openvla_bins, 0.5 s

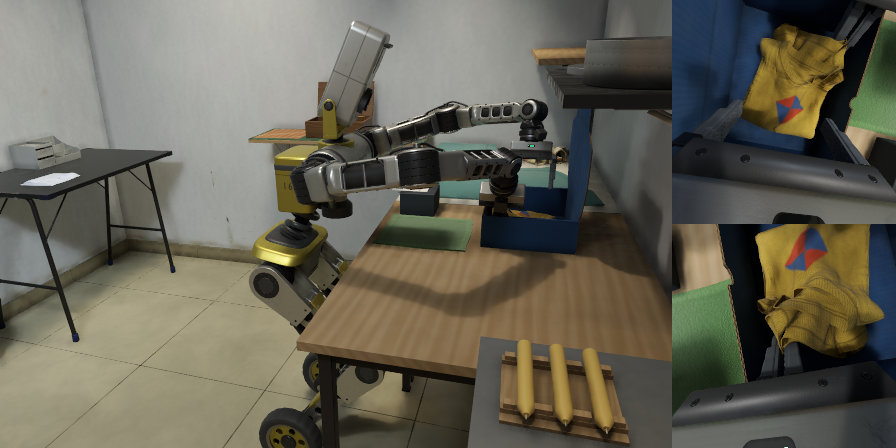R 446 -11 1413, 16 66 73, 95 10 -29, 4. L 551 -114 1484, -6 100 5, -95 -7 30, 110. Base. Camera 1307, -4 -94 -34

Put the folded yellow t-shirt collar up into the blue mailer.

127 135 126 110 118 145 0 128 128 128 128 128 128 255 128 128 128
